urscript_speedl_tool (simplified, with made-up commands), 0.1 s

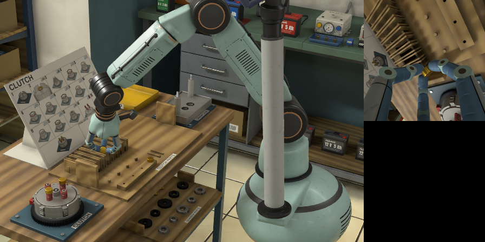R -211 915 1598, -11 92 37, -5 36 -93, 15, tips 0 -12 144, 17 7 146, -15 6 145. Base. Camera 1049, 1 46 89, 100 -3 0

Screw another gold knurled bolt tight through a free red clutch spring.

speedl(in_tool([-0.072, 0.155, -0.076, -0.61, -0.05, 0.26]), a=5)
rq_move(254)
set_thumb([0.000, 0.000, 0.000])
set_index([0.000, 0.000, 0.000])
set_middle([0.000, 0.000, 0.000])
set_base([0.000, 0.000, 0.00])
